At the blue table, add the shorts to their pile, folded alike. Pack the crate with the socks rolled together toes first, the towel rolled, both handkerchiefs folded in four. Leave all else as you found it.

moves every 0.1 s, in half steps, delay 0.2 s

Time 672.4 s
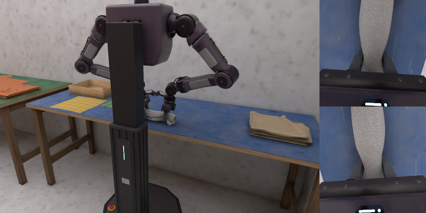C521 R510638568485597520540487591036e580554503 L480638581523597503461512409038e383555583

R500478503503500500500 L503478503503500500500
R500486500 L502486501
R500498500501500498500
R500502500
hold
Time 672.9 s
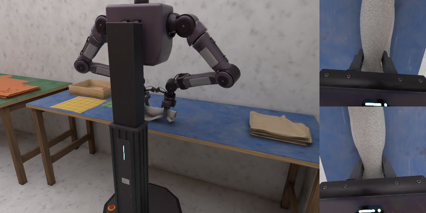C521 R510633569486597521539486591036e580554502 L480633582524597504461513409038e383554583

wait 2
R500502497500500500497 L500502497500500500497
R498502499500500500508 L500502497500500500496
R498500499 L500502497500500500508
hold
L498500499500500500497
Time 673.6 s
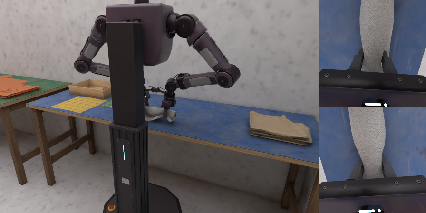C521 R510633569486597521539486591034e580554502 L480633582524597504461513409036e383554583

hold
L500502500
R498502499500500500497
R498502499500500500508
L500500497500500500497
